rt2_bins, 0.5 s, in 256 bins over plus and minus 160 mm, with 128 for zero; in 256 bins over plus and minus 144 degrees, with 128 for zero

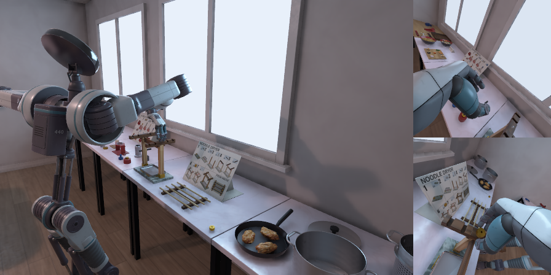R 628 10 1108, -1 1 -100, -36 -93 -1, 34, tips 21 31 153, 34 85 155, 9 85 154. L 616 432 1230, 58 -58 -58, -70 -71 0, 47, tips 21 -24 153, 30 -91 155, 6 -91 154. Base. Camera -675 -1155 1577, 83 50 -26, 53 -85 3

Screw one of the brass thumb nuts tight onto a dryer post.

0 128 127 127 128 128 180 181 128 128 128 128 128 128 128 128 128 128 128 128 128 128 128 156 128 128 128 128 128 128 128 128 128 128 128 128
